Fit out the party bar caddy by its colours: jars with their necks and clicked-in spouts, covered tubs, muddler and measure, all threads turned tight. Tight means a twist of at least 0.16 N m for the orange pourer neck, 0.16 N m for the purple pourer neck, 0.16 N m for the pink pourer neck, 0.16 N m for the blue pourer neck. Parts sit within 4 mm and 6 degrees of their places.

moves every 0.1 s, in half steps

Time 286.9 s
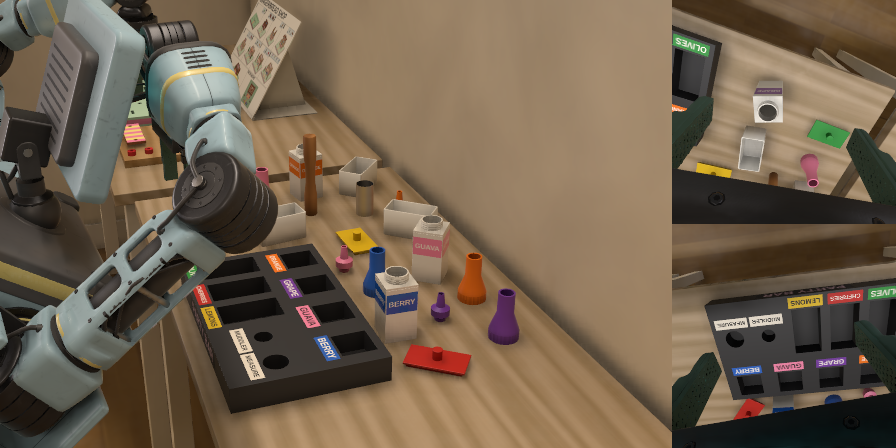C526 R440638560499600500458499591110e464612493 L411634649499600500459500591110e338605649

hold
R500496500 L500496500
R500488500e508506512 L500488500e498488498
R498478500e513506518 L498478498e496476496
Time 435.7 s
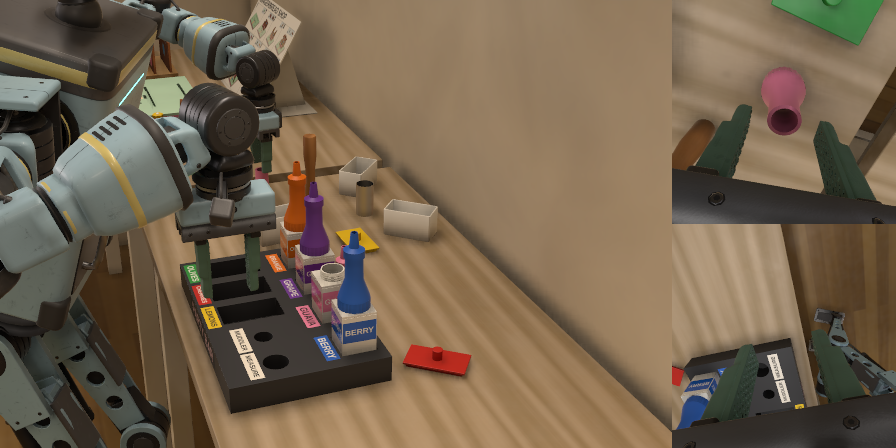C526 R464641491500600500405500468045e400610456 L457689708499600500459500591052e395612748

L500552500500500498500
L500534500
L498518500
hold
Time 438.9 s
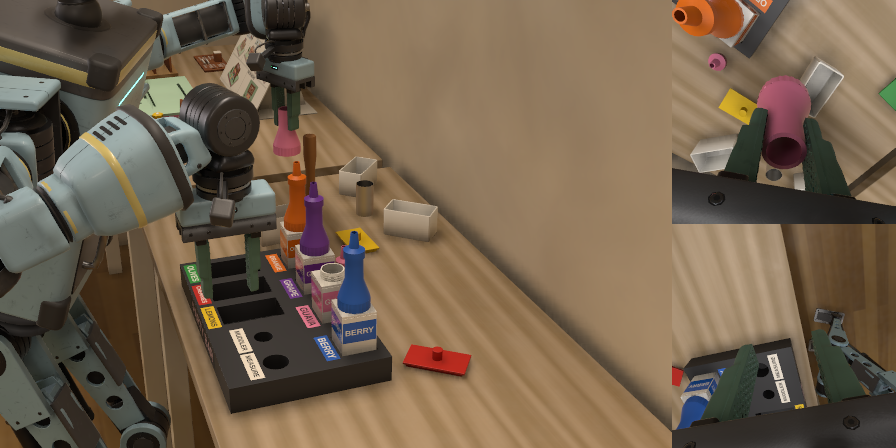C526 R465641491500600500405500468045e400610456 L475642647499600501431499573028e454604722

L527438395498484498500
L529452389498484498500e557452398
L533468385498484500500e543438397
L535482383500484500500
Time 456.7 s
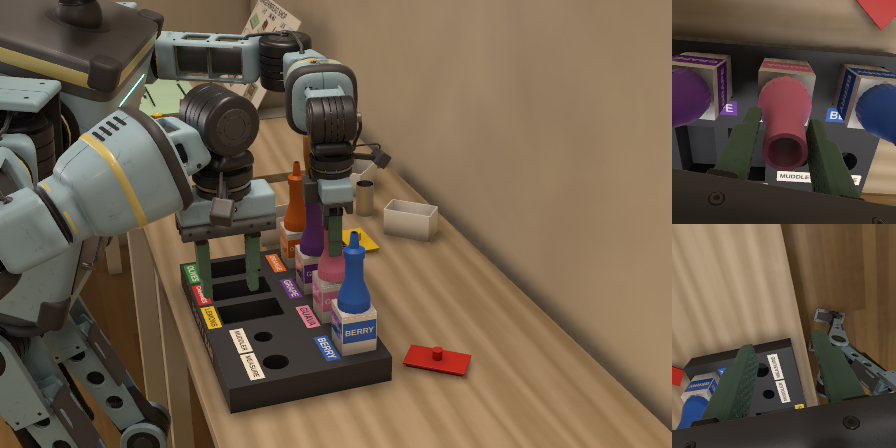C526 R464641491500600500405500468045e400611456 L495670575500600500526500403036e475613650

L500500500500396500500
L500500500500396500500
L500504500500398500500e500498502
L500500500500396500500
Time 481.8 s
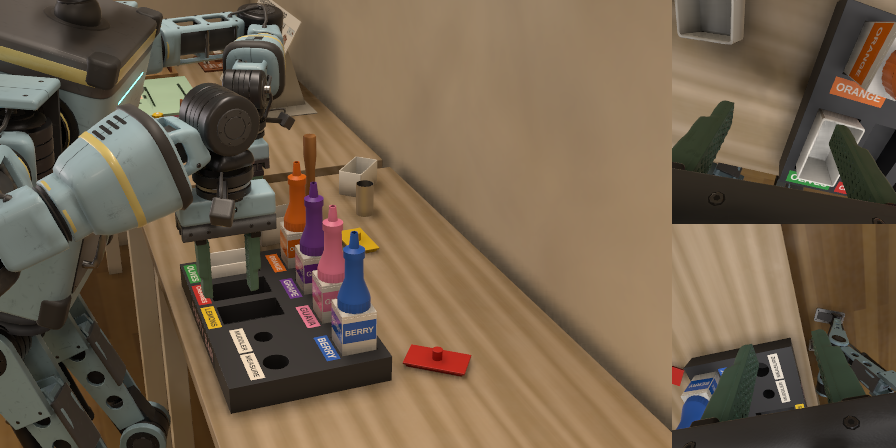C526 R465641491500600500405500468045e400610456 L457677642499600499537499407079e456614719

L545516617502490498500e405498593
L541532611502492500500e410508575
L535544595500492500500e425512552
L522550561
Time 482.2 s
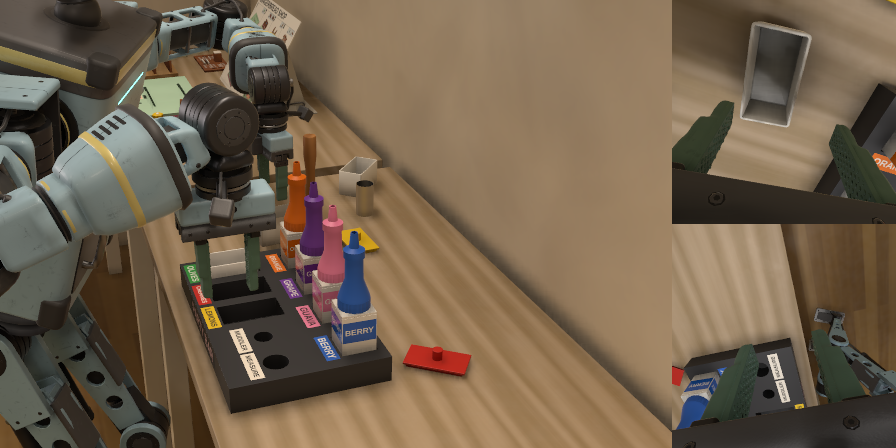C526 R464640491500600500405500468045e400610456 L466683665500600499544499410079e437615736

L511546528502498500500
L502528506
hold
hold
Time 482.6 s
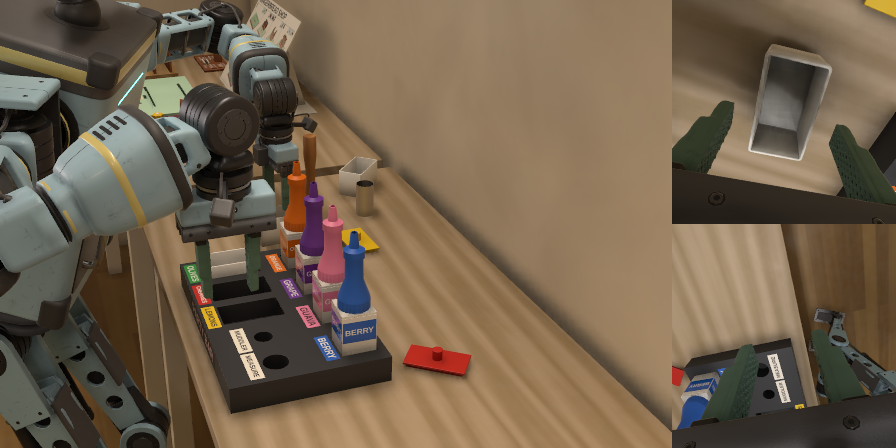C526 R465641491500600500405500468045e400610456 L467690669500600500544500410079e435617736

L500500500
hold
L500510498
L500522496
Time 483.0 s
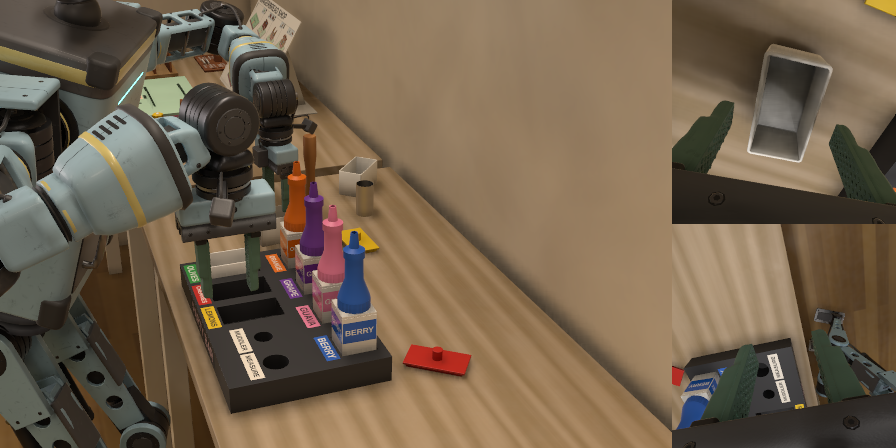C526 R464641491500600500405500468045e400610456 L467691668500600500544500410079e435617736

L502534496500498498500
L502538498
L500534500
L500526500
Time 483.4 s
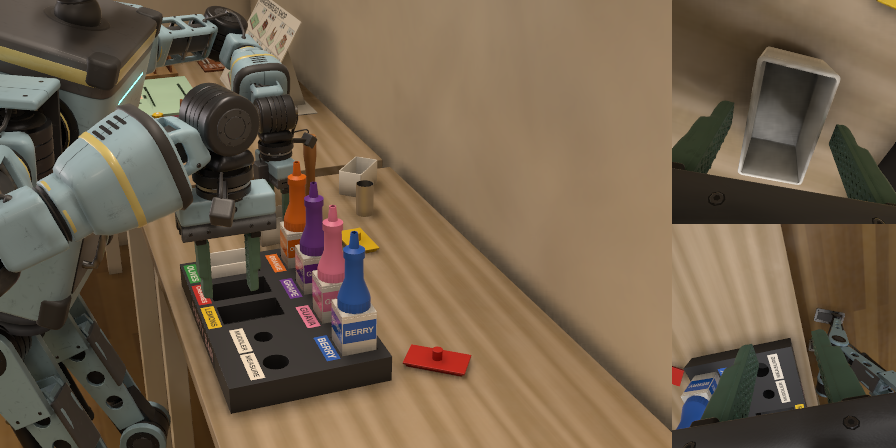C526 R465641491500600500405500468045e400610456 L468699668500600500545500411079e437621735

hold
L500504500
L500500500500500500473
hold
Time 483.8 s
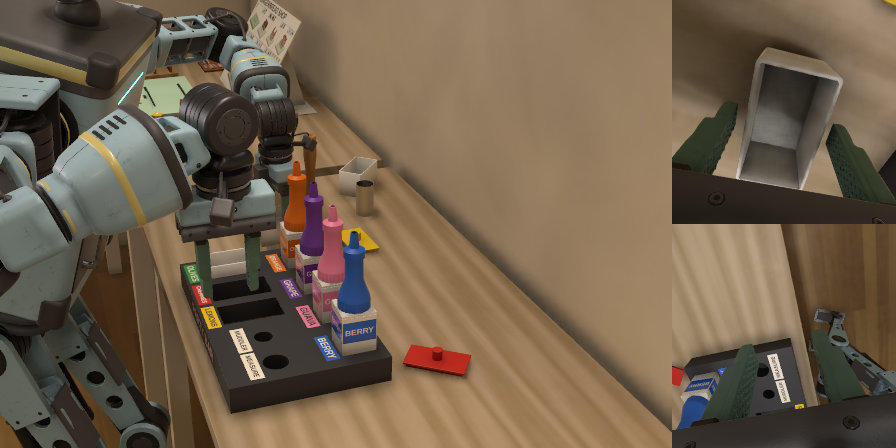C526 R464641491500600500405500468045e400610456 L468700668500600500545500411066e437621735

hold
hold
hold
hold
L500480500500500500496
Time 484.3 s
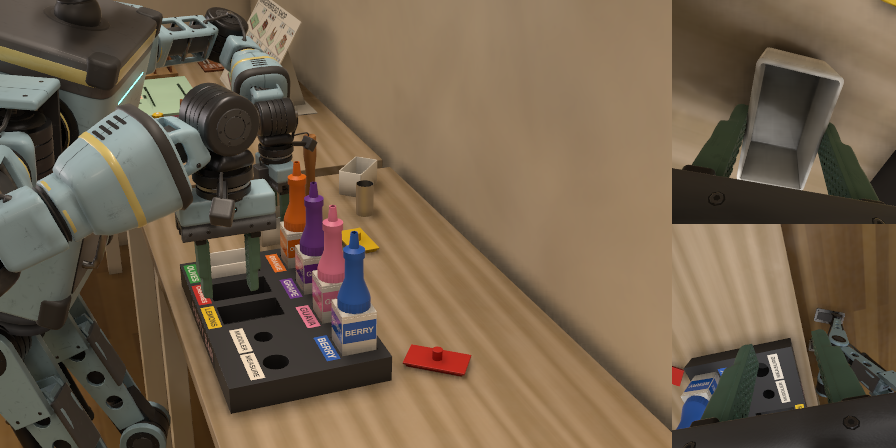C526 R464641491500600500405500468045e400610456 L468700668500600500545500411055e437621735

L500456500
L500426494
L498402488e502460500
L495390472500502500500e514454494
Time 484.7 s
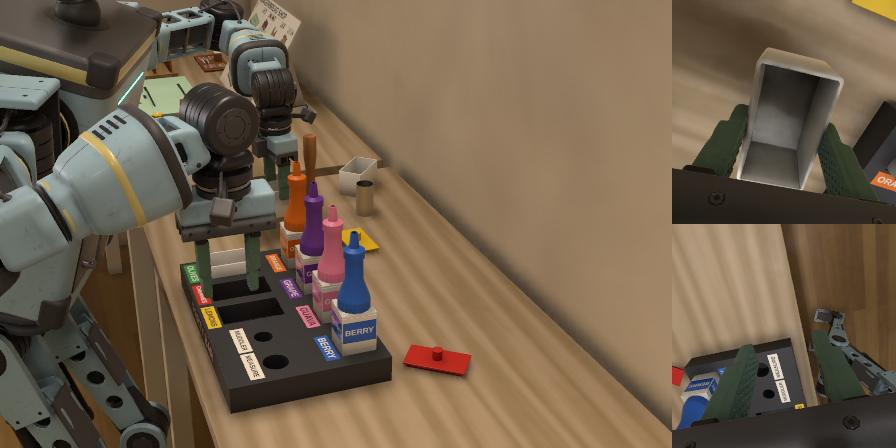C526 R464641491500600500405500468045e400610456 L467682666501600500545500411055e436616736

L493390454500504502500e531456481
L488398438500504502500e549456465
L486406426500504500500e559454452
L484410418500504500500e564450440
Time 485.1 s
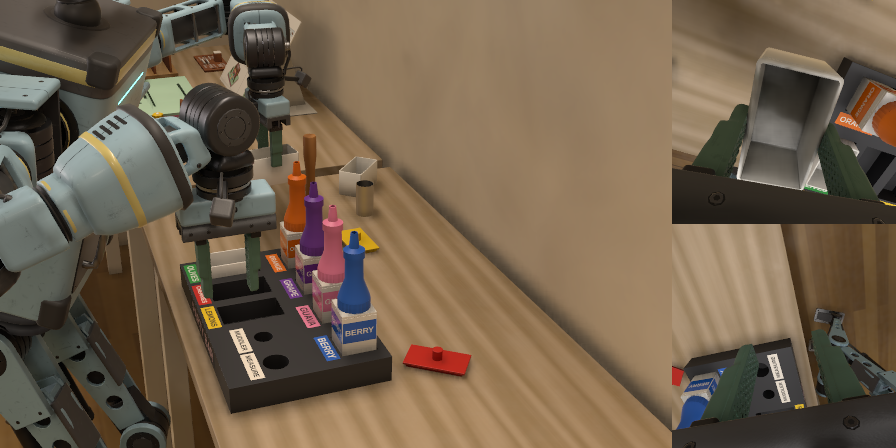C526 R465641491500600500405500468045e400610456 L465662655501600500542500409055e445606729

L484412416498506502500e560446434
L484420412
L483428404500504500500
L481448394500504500500
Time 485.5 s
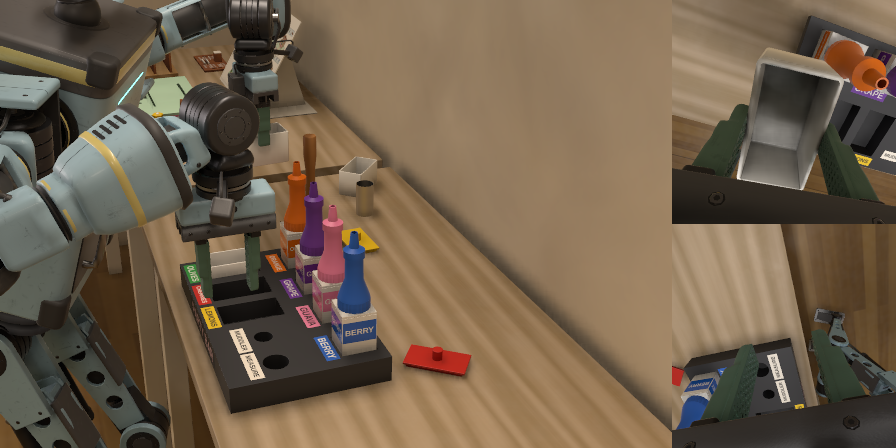C526 R464641491500600500405500468045e400610456 L461643633500600501539500408055e459594712

L479472389498504500500e553464388
L479512391498504500500e547482391
L481544396498504500500e541502391
L481570406500504500500
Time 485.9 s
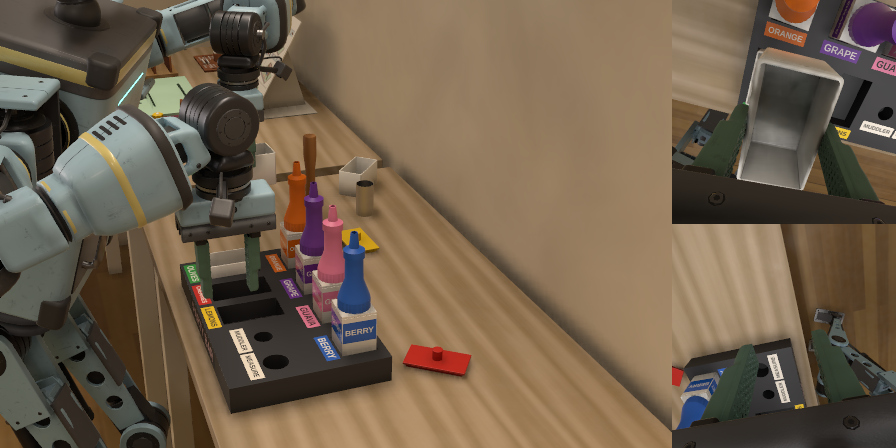C526 R464641491500600500405500468045e400610456 L456647610500600501536501407055e470590688

L486586418500504500500
L488600434498504500500
L493608450498504498500
L495614472498506498500e511562462
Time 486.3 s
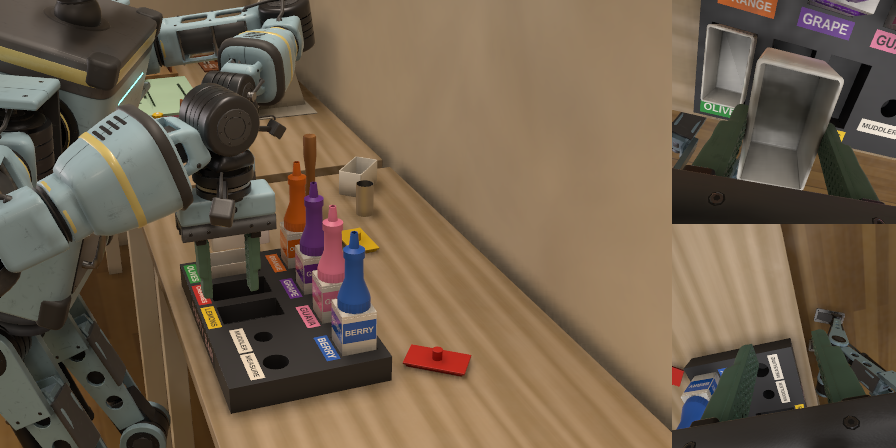C526 R465641491500600500405500468045e400610456 L454669596500600501533501406055e475601670

L498610490e505558480
L502584500500502500500
L502556502500502500500
L500528502
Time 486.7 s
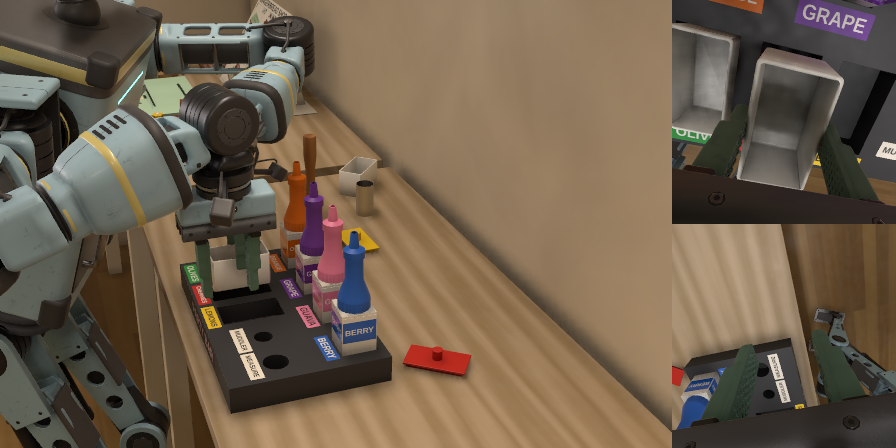C526 R465641491500600500405500468045e400610456 L454685596500600500531500405055e476611667

hold
hold
L500500500
L500504502
L498508504500498500500
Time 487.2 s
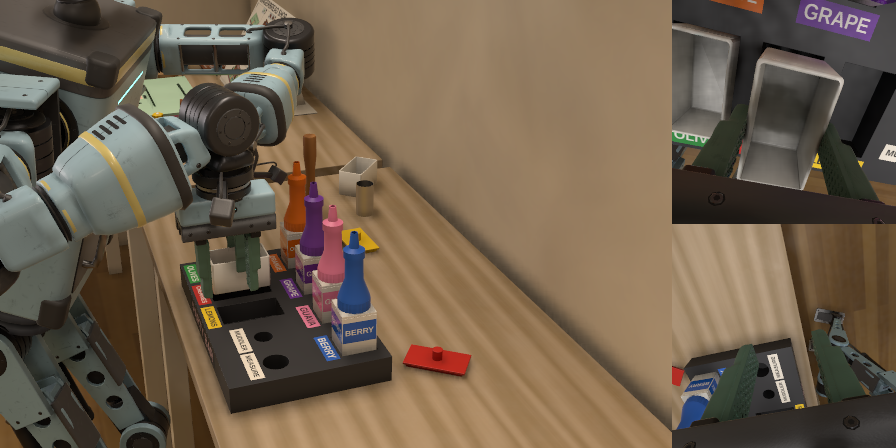C526 R464641491500600500405500468045e400610456 L454686596500600500531500405055e476612667

L498510504
L500510502
L500510500
L500510500
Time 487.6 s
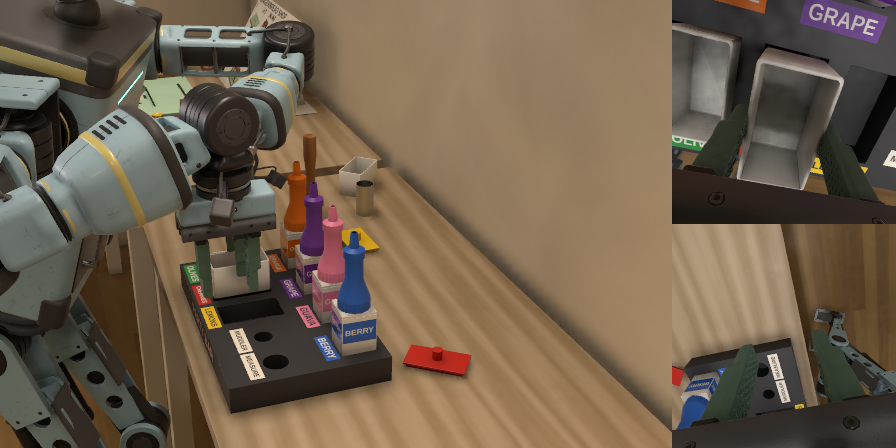C526 R464641491500600500405500468045e400610456 L453688596500600500532500405055e476613667

L500510500
L500508500
L500508500
L500510500
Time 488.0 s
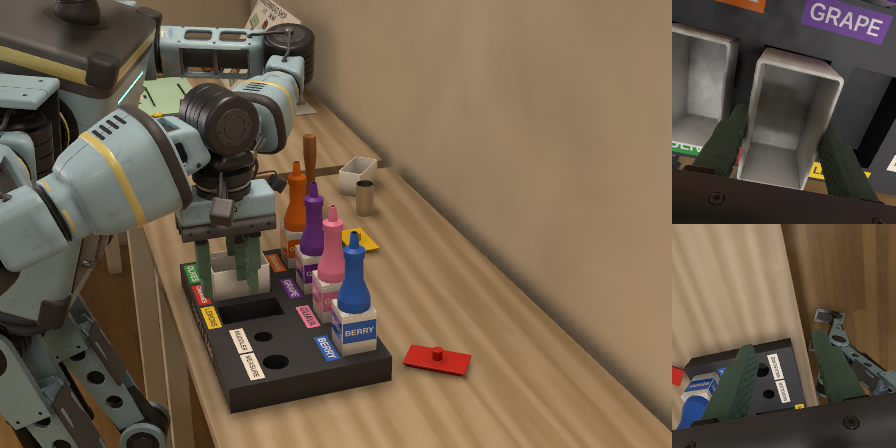C526 R464641491500600500405500468045e400610456 L453690596500600500532500405055e476615667

hold
hold
hold
L500512500
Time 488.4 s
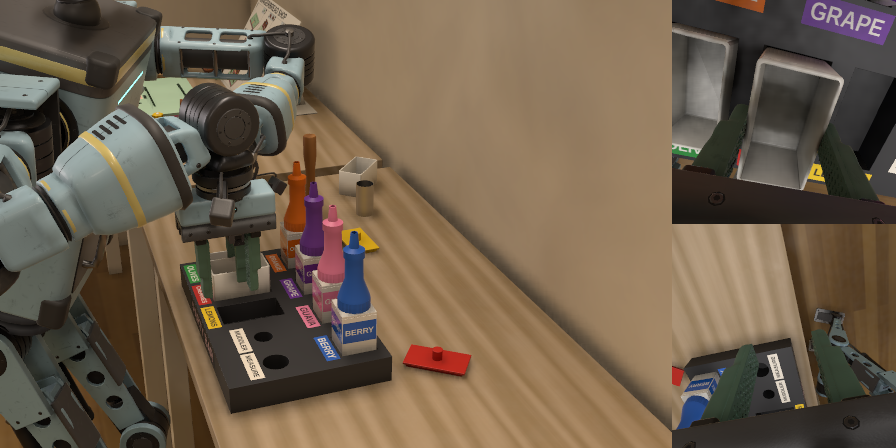C526 R464641491500600500405500468045e400610456 L453691596500600500532500405055e476615667

L500526500
L500532500
L500528500
L500518500
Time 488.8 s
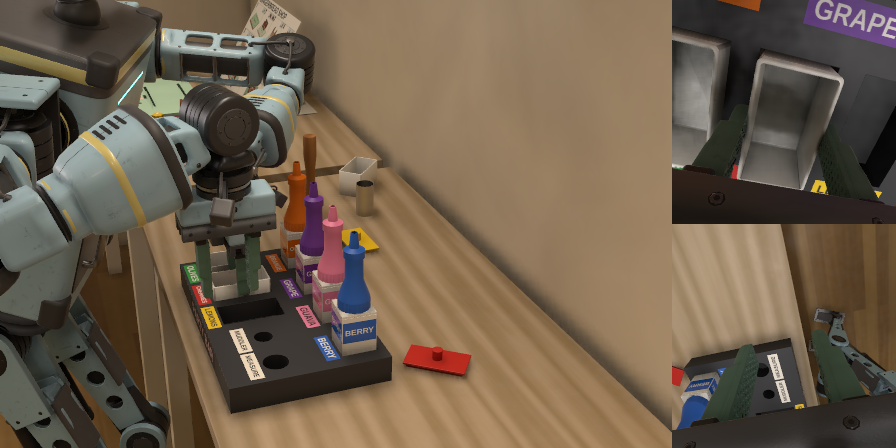C526 R465641491500600500405500468045e400610456 L453697596500600500532500405055e476619666

L500506500500500500510
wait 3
L500500500
hold
hold
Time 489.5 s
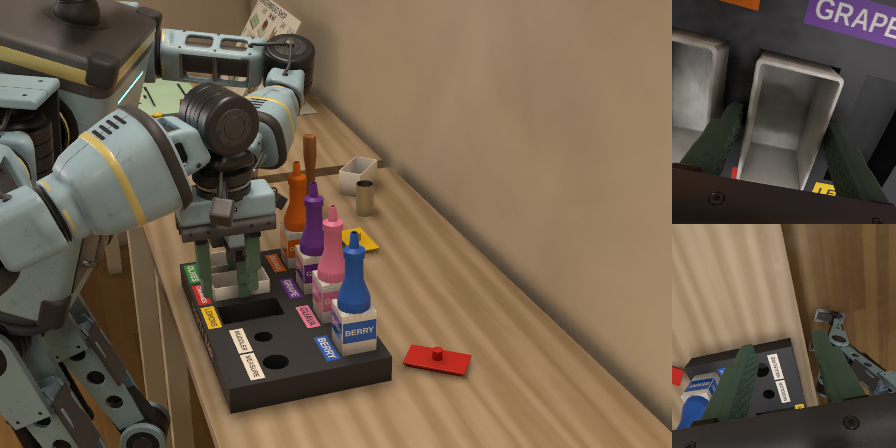C526 R464641491500600500405500468045e400610456 L453698596500600500532500405065e476619666

L500482500
L500458502
L500430512500498500500e503450518
L499414528500494500514
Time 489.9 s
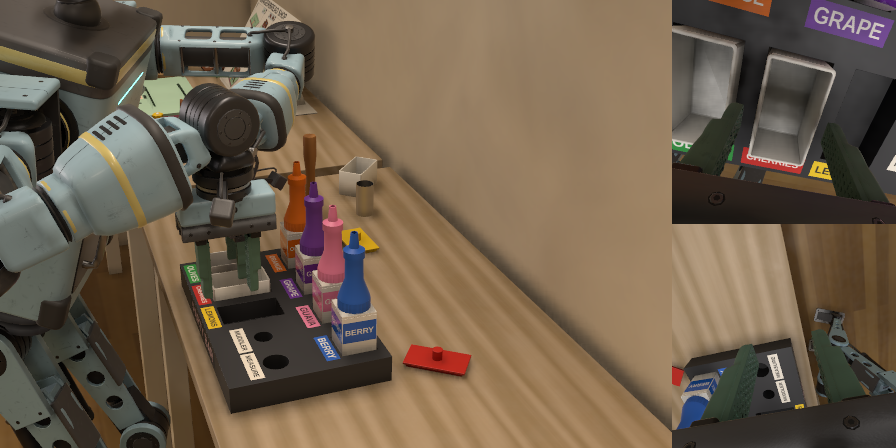C526 R465641491500600500405500468045e400610456 L454687598500600500533500406065e476614668

L498420560500490500500
L499438592500486500500
L503458612500482500500
L505470618500482500500
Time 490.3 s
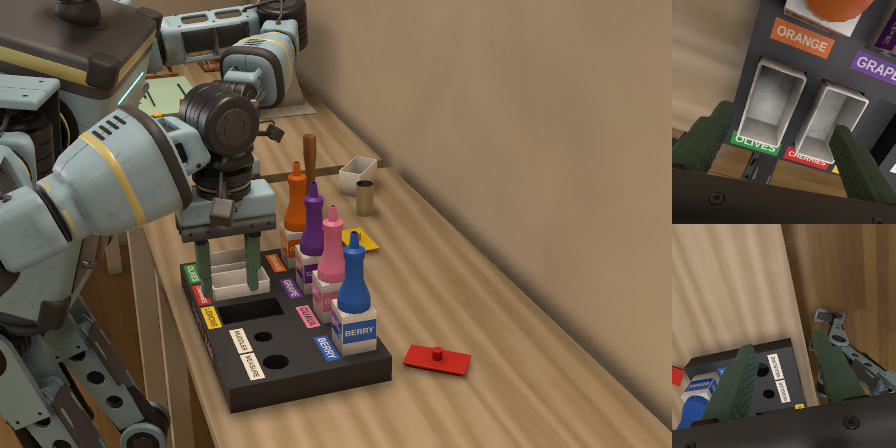C526 R465641491500600501405500468045e400610456 L454674618501600500544499410079e473605688

L511476618502482502500e446480630
L517476616502482502500e432482626
L525478615502482500500e417490624
L535478615500484500500e407500613
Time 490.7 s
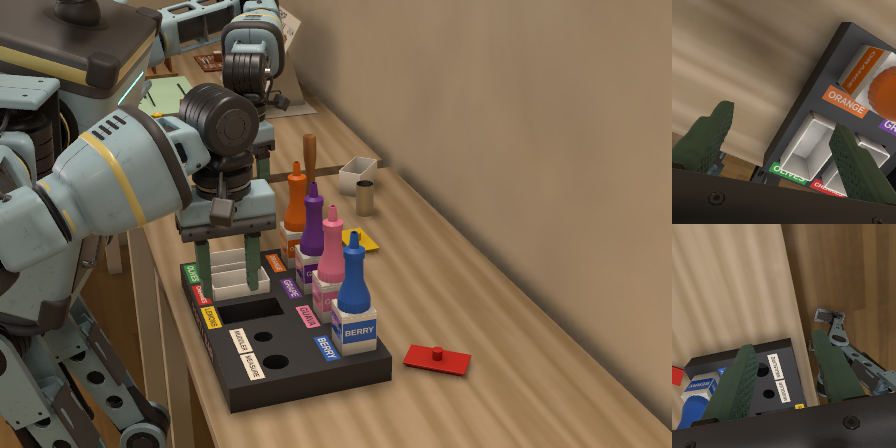C526 R464640491500600501405500468045e400610456 L458669643501600500555499416079e458601716

L543480613500484502500e405504599
L549484609502482502500e412508578
L557482606502482500500e420508560
L561484602502482500500e433510544
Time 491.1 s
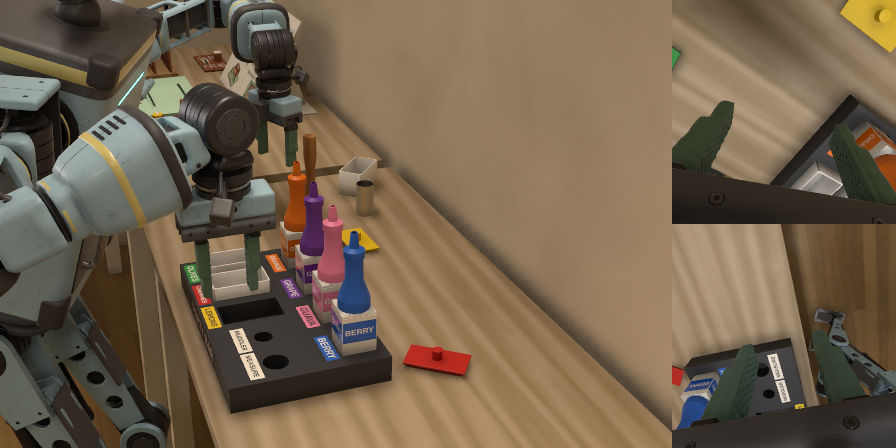C526 R464641491500600500405500468045e400610456 L468665664500600499564500423079e438603735

L563488602502482500500e445512534
L565488600502482500500e459510523
L563492600500482500500e466506517
L563492600500484498500
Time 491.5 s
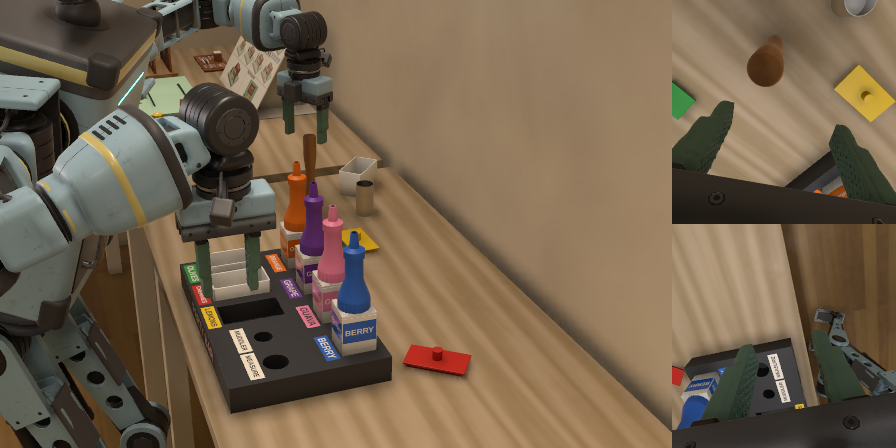C526 R465640491500600500405500468045e400610456 L483663689500600499575500434079e427605740

L563504600502484500500
L563516600502482500500
L563530596502482498500
L561542594502482498500
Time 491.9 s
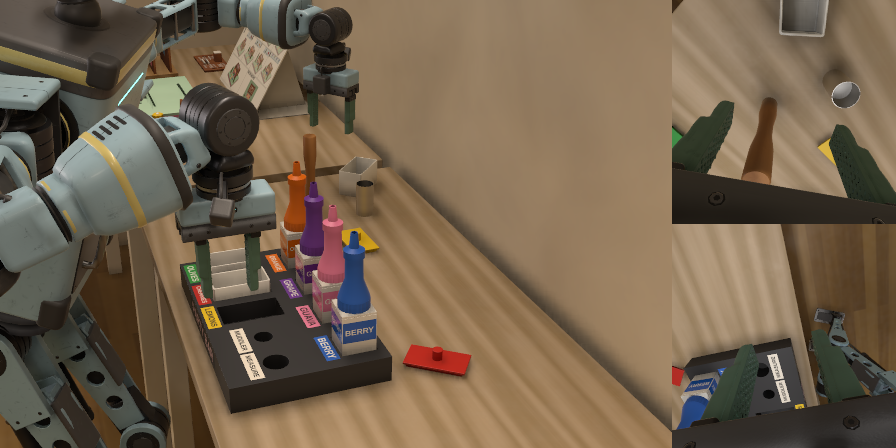C526 R465641491500600500405500468045e400610456 L497667710500600500583500444079e426607741

L559550590502482500500
L556558586502484500500e536506483
L550570573502484498500
L540576557502484498500
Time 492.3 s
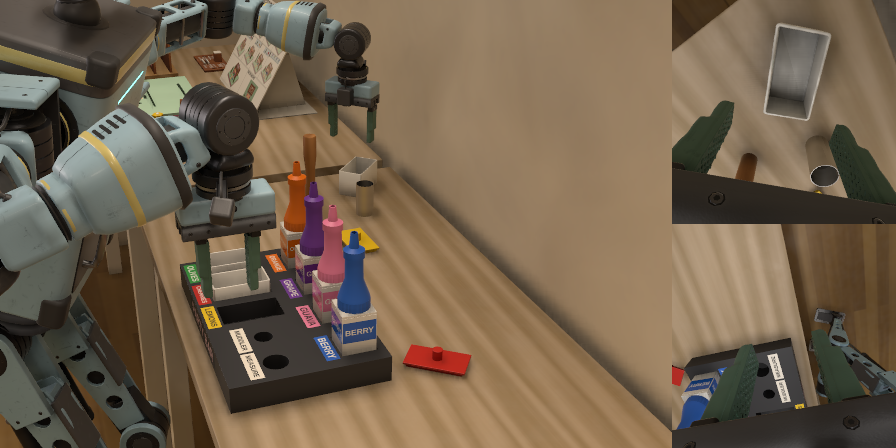C526 R465641491500600500405500468045e400610456 L508680728500600500590500456079e432609738

L523570533502490498500
L512550512500496498500
L506526502
hold
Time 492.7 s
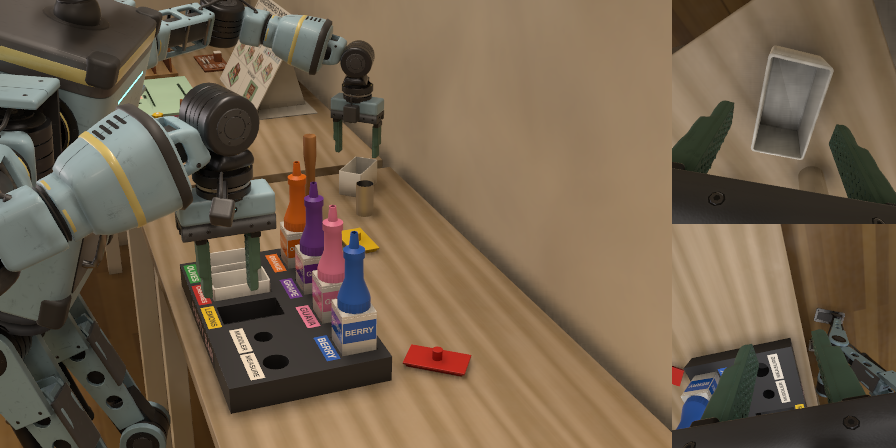C526 R464641491500600500405500468045e400610456 L510689731500600500591500458079e436613736

hold
hold
L502512496
L504526494502498500500
L504538494
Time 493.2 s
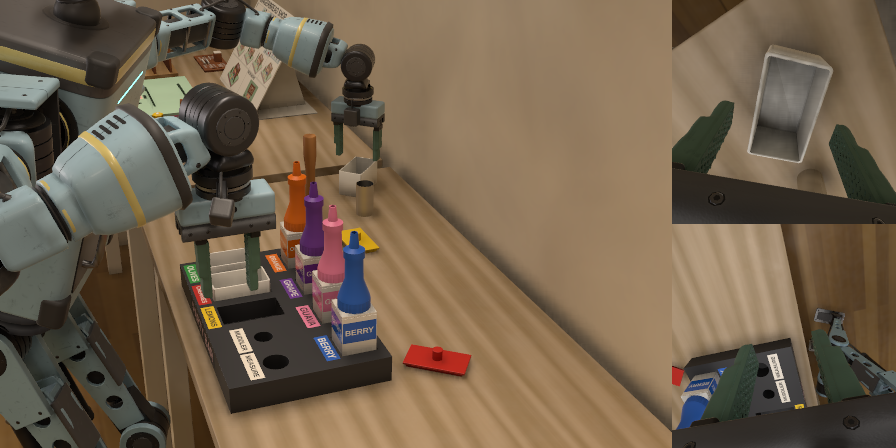C526 R464641491500600500405500468045e400610456 L510692731500600500591500459079e437614735

L504542494
L502536498
L500526500
L500514500
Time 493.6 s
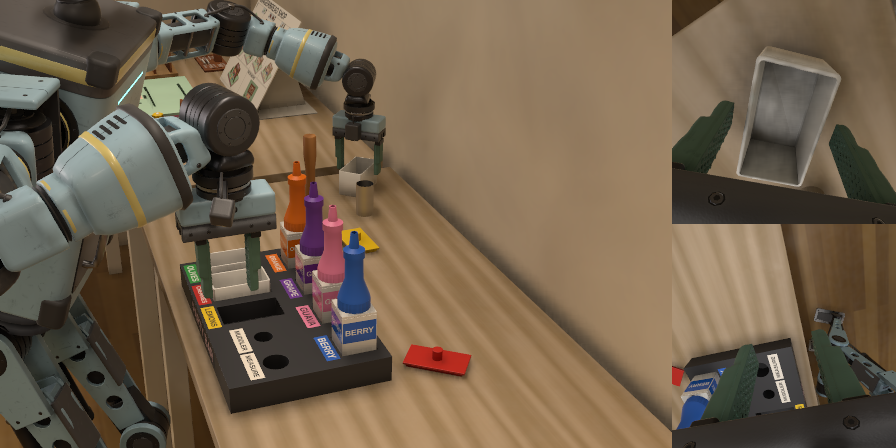C526 R465641491500600500405500468045e400610456 L511700730500600500591500459079e439617734

hold
hold
L500500500500500500473
hold
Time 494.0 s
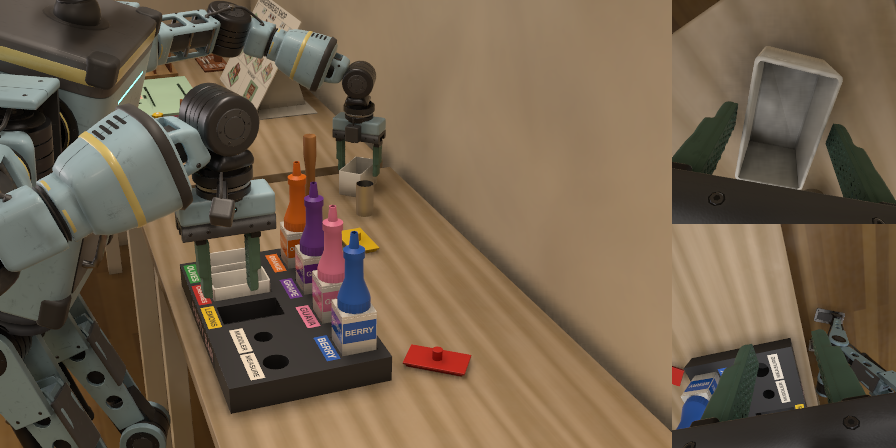C526 R464641491500600500405500468045e400610456 L511700730500600500591500459066e439618734

hold
hold
hold
hold
L500480500500500500496e500484502
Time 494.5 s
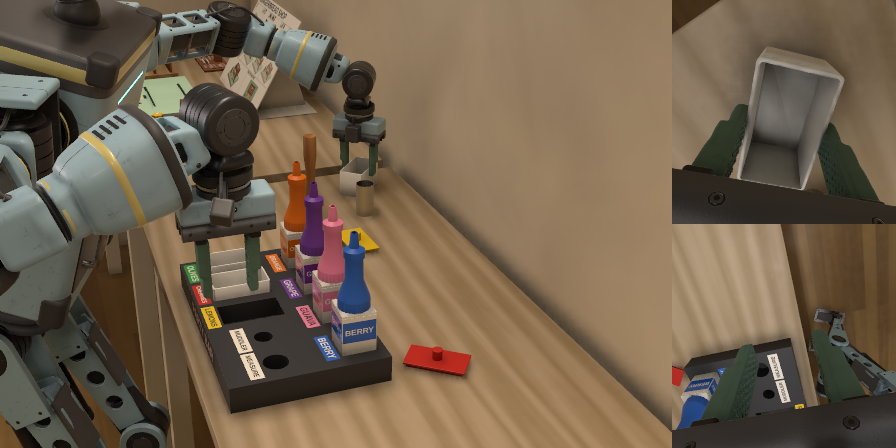C526 R465641491500600500405500468045e400610456 L511700730500600500591500459055e439618734

L500454500
L500420498500502500500
L496396496500506500500
L489384482500510500500
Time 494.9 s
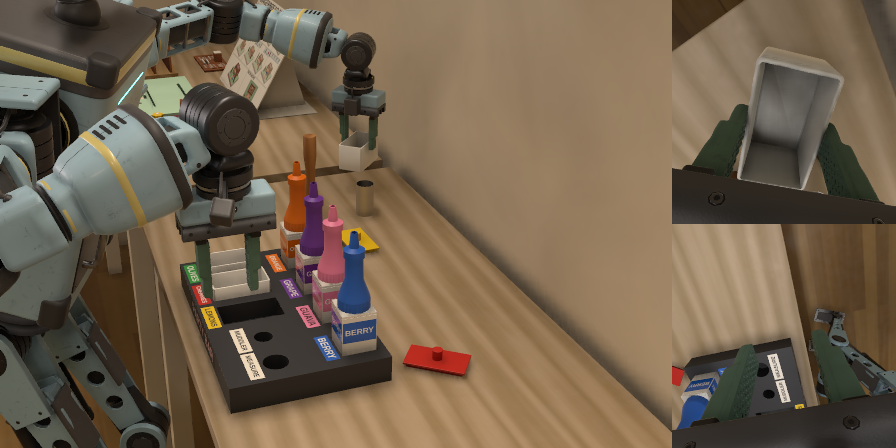C526 R465641491500600500405500468045e400610456 L511681729501600501590499456055e436611736

L479386469500514502500
L467394451500514502500
L456404437498514502500e472472513
L448418423498516502500e474474511
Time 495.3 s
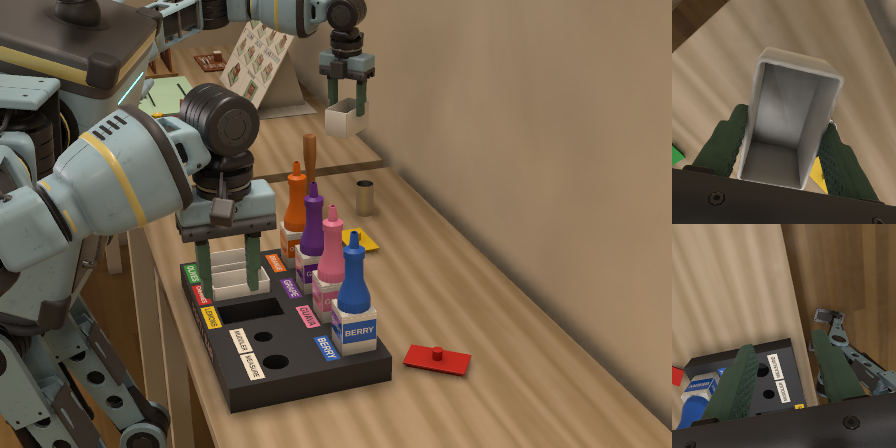C526 R465641491500600500405500468045e400610456 L503659718500600501585500447055e429605739

L442432414498516502500e478482509
L435454408500514500500e482490507
L433476400500514500500e492494502
L429492396498516502500e498492500
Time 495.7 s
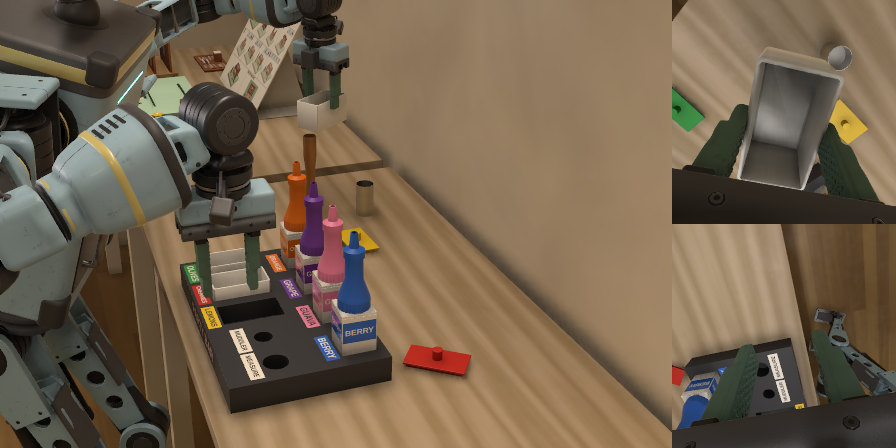C526 R464641491500600500405500468045e400610456 L488650697501600501578500437055e425602741

L429500396498516502500
L429504394498516502500
L427508394498514502500
L427514394498514502500
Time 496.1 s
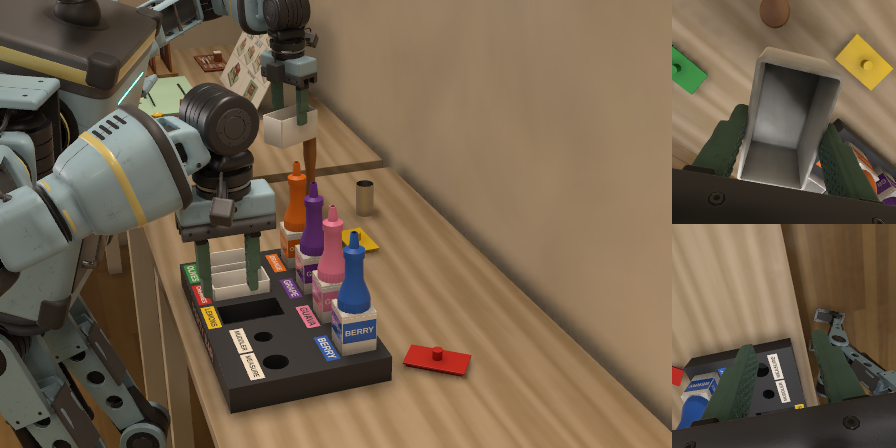C526 R464641491500600500405500468045e400610456 L473651675501600501571500429055e429601739

L429516394498516502500e551480469
L431520392498516502500e565476456
L435522390498516500500e578476440
L447526385498516500500e592476421
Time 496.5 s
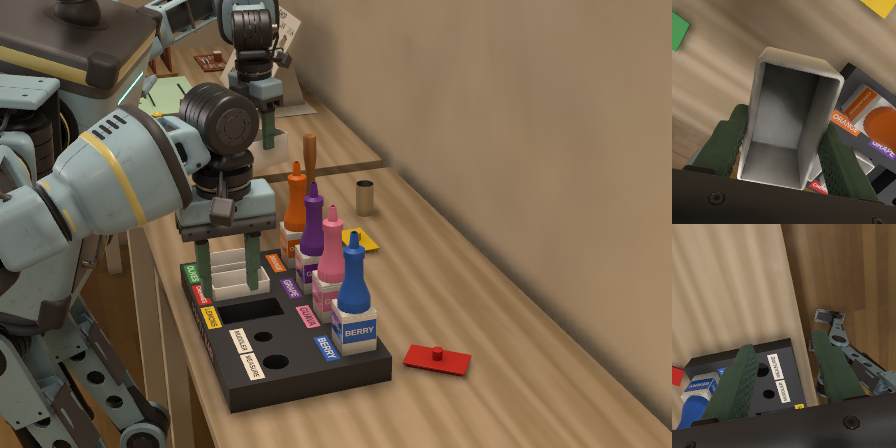C526 R464641491500600500405500468045e400610456 L460654656501600501563500422055e442596730

L459530381498514502500e601478395
L473534377498514502500
L484536374498516502500
L494536374498516502500
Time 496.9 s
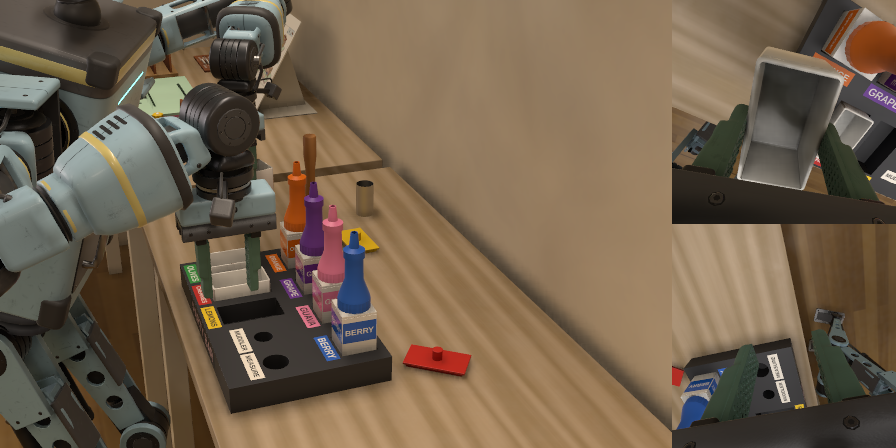C526 R465641491500600500405500468045e400610456 L454662627500600501552501415055e463593705

L502536374498514502500e562516364
L509538376498514500500e546516365
L513540376498516500500e532524371
L515540378498516500500e521530375
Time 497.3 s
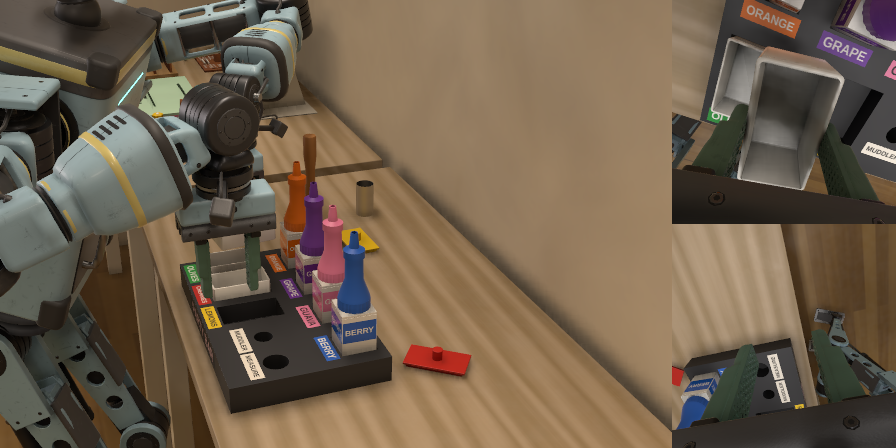C526 R464640491500600500405500468045e400610456 L456669601500600501542501409055e474597677

L515542380498516500500e511534382
L513554388498514500500e503542390
L511560402498514500500
L506558438500510500500
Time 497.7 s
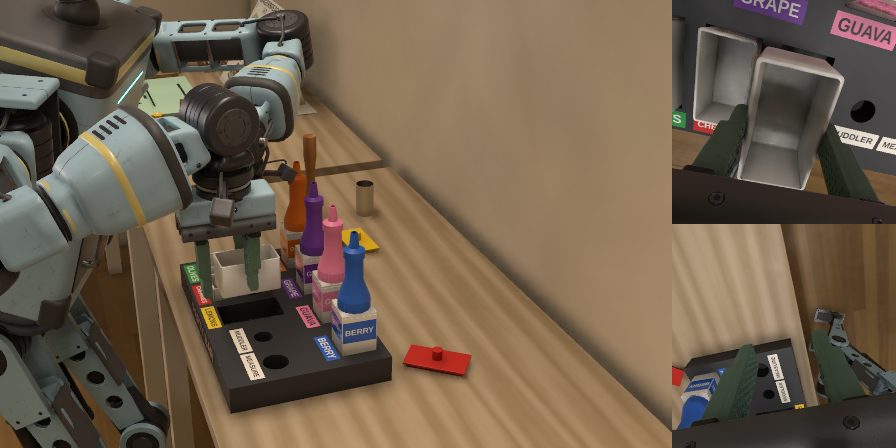C526 R465641491500600500405500468045e400610456 L459681579500600501532501405055e475605653

L503550470
L502530490498502500500
hold
hold
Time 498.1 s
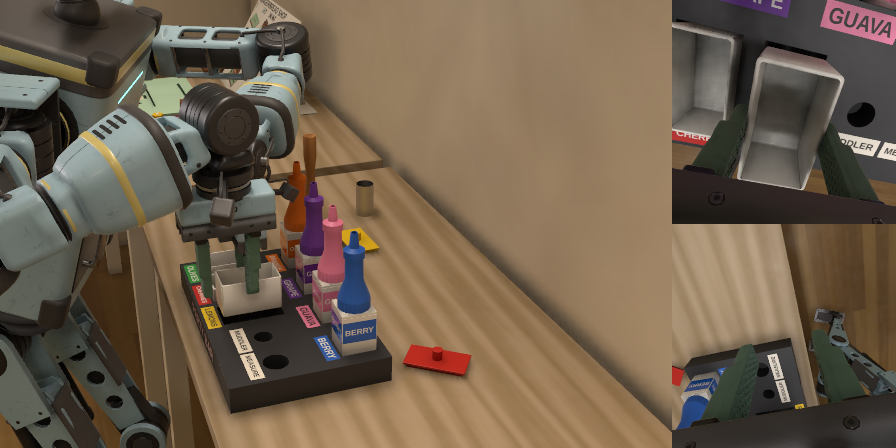C526 R464641491500600500405500468045e400610456 L459686577500600500531500405055e475610649

hold
L500502498
L500506498
L500508498
L500510500
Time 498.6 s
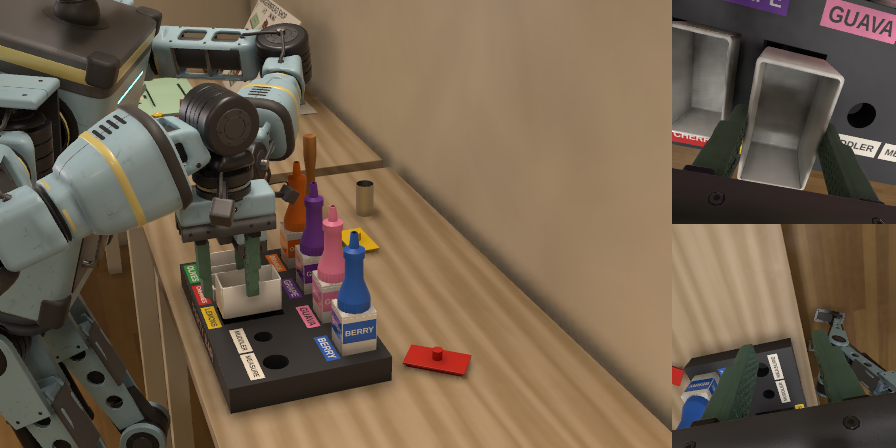C526 R465641491500600500405500468045e400610456 L459687577500600500531500405055e475610649

L500510500
L500508500
L500508500
L500510500
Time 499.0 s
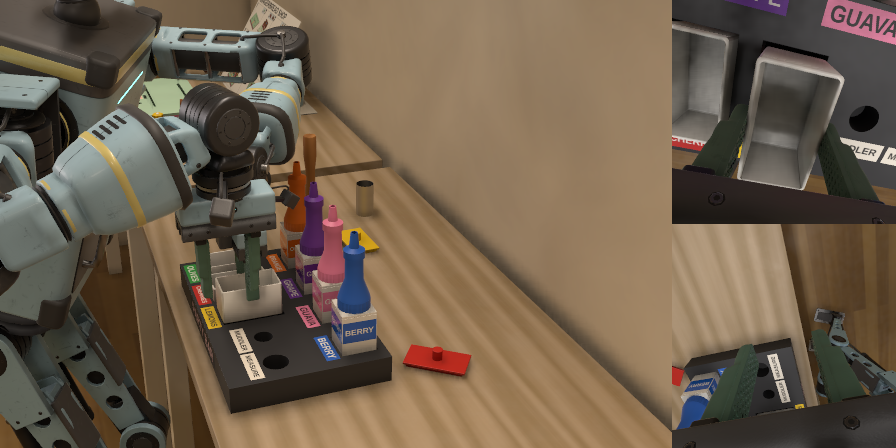C526 R464641491500600500405500468045e400610456 L459689577500600500531500405055e475612649

L500510500
L500500500
hold
hold
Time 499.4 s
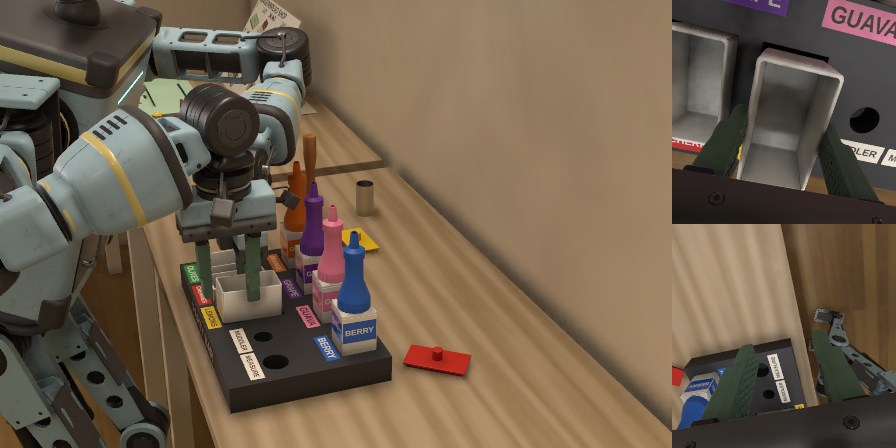C526 R465641491500600500405500468045e400610456 L459689577500600500531500405055e475612649

hold
hold
hold
L500496500
L500492500
